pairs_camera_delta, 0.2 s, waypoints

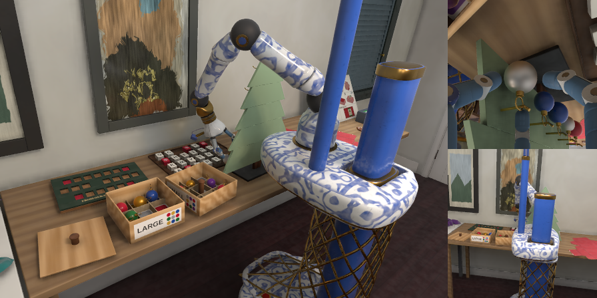R 4 8 1343, 40 82 40, 31 -53 79, 52, tips 0 -34 147, 29 17 147, -30 17 147. Base. Camera 707, 6 -90 -43

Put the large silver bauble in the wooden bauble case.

position x=+9 y=+17 z=+9 grip=+4 thumb thumb_x=+0 thumb_y=-2 thumb_z=+0 index index_x=+2 index_y=+1 index_z=+0 middle middle_x=-2 middle_y=+1 middle_z=+0 | base forward=+0 left=+0 turn_left=+0.0
